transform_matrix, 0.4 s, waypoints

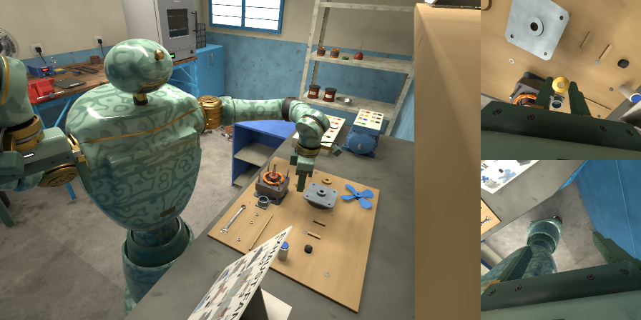R 318 -278 316, 0 0 -100, 0 -100 0, 110. L 472 315 122, 1 1 -100, 51 -86 0, 30. Base. Camera 778 -272 633, -59 59 -56, 69 72 3
right matrix: 1.000 0.001 -0.003 0.318 0.001 -1.000 0.001 -0.278 -0.003 -0.001 -1.000 0.316; gripper: 0.110
left matrix: 0.860 0.509 0.010 0.472 0.509 -0.860 0.007 0.315 0.012 -0.001 -1.000 0.122; gripper: 0.030
base: 0.000 0.000 0.000

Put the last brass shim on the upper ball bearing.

right matrix: 1.000 0.001 -0.001 0.318 0.001 -1.000 0.000 -0.278 -0.001 0.000 -1.000 0.316
left matrix: 0.860 0.510 -0.002 0.354 0.510 -0.860 0.005 0.313 0.001 -0.005 -1.000 0.178; gripper: 0.025
